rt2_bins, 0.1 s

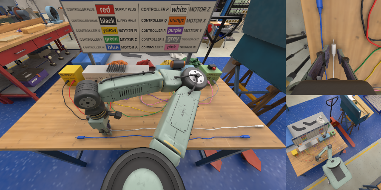R 439 174 22, 0 2 -100, 100 3 0, 24. Base. Head 0 46. Camera 236 0 477, 69 0 -72, 0 -100 0

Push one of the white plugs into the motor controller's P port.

0 128 128 128 128 128 128 255 128 128 128 128 128
